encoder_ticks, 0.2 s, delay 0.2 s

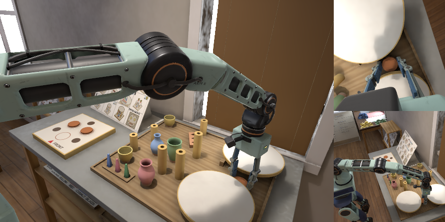R joints 32 80 18 40 -20 62 -4, 642 -299 34, -1 0 -100, -26 -97 0, 52. Torso joints 426. Base. Camera 55 -403 539, 73 52 -44, 59 -81 2
2411,2960,2249,2502,1821,2756,2001,52,426,0,0,2048

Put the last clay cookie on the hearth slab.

2407,3021,2269,2369,1807,2825,1844,42,426,0,0,2048
